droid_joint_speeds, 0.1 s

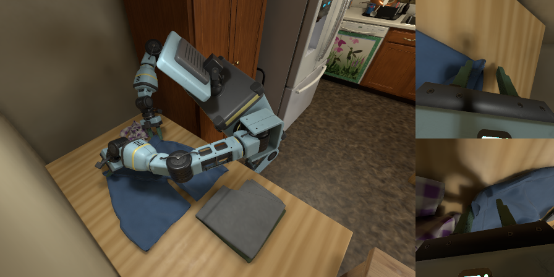R joints -13 136 29 125 130 -33 171, 421 -181 838, -2 45 -90, -74 60 32, 47. L joints 119 1 -91 59 -112 56 -94, 712 -70 844, 52 -29 -80, 24 -85 46, 50. Torso joints 319. Base. Camera 531 722 1644, -31 -65 -69, -89 45 -2

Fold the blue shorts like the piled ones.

[0.36, -0.18, 0.06, -0.09, 0.16, -0.53, -0.16, 0.45, 0.23, 0.00, 0.13, 0.07, 0.17, 0.29, 0.11, 0.45, 0.000, 0.000, 0.000, 0.00]
